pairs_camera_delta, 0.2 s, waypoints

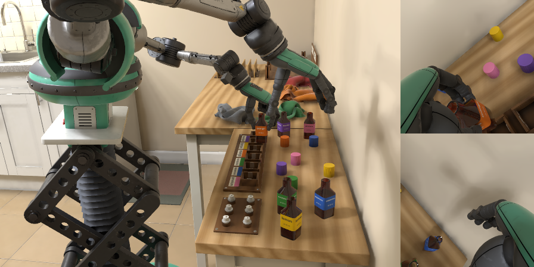R 207 -53 830, 7 93 35, 99 -10 7, 96, tips 15 -12 123, 21 106 124, 4 106 125, -13 107 122, -28 104 102. L 190 -25 1220, 7 94 35, -96 -2 26, 30, tips 15 -25 124, 24 -69 125, 6 -70 125, -10 -43 56, -22 -42 51. Camera 524, -7 -93 -35

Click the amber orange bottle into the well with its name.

R: position x=+0 y=+0 z=+0 | L: position x=-21 y=+12 z=+5 rotation rx=-0.1 ry=-3.3 rz=-0.6 grip=-15 thumb thumb_x=+4 thumb_y=-33 thumb_z=-13 index index_x=-2 index_y=+18 index_z=-5 middle middle_x=+0 middle_y=+15 middle_z=-6 ring ring_x=+0 ring_y=+1 ring_z=+0 little little_x=+0 little_y=+0 little_z=+0
